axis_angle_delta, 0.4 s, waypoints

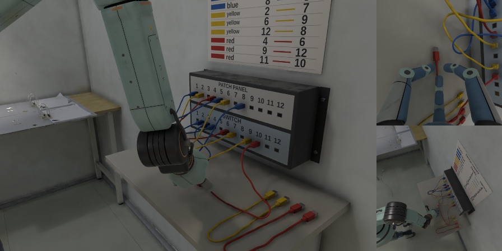R 508 -43 49, 62 39 -68, 75 -55 37, 21, tips 0 -18 147, 16 9 147, -16 9 147. Base. Camera 126 -531 414, 55 76 -34, 80 -59 -3

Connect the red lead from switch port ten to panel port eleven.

position: 1.4 1.4 -1.0; rotation: 0.18 -0.11 0.98 23.0; gripper: 2.1; index: 0.0 0.0 0.0; middle: 0.0 0.0 0.1
base: 0.0 0.0 0.0
